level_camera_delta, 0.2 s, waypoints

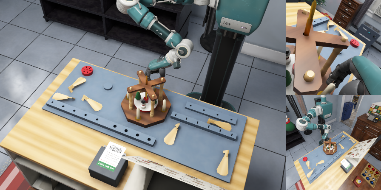R 64 1050 936, -10 98 -19, -98 -6 20, 16, tips 15 31 124, 24 61 126, 7 63 125, -10 42 57, -22 41 51. Base. Camera 1948, 1 78 63, 100 -1 0

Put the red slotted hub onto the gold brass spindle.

R500499500500500500528t500484500i500517500m500515500r500498504l501498504 B500500500
